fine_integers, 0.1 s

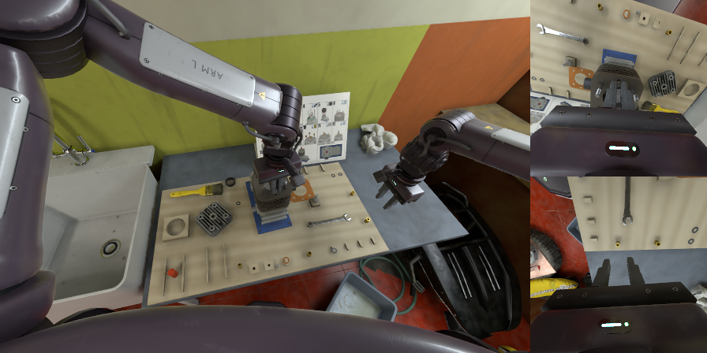R 481 -361 942, 0 0 -100, 95 31 0, 30. L 455 -11 1021, 1 0 -100, -39 92 0, 7. Base. Head 3 52. Camera 131 1 1495, 61 3 -79, 5 -100 0
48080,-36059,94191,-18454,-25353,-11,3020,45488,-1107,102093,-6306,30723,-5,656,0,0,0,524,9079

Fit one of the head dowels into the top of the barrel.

48082,-36070,94186,-18454,-25352,-16,3020,45502,-1123,101927,-6309,30722,-4,44,-3,-6,-1,508,9076
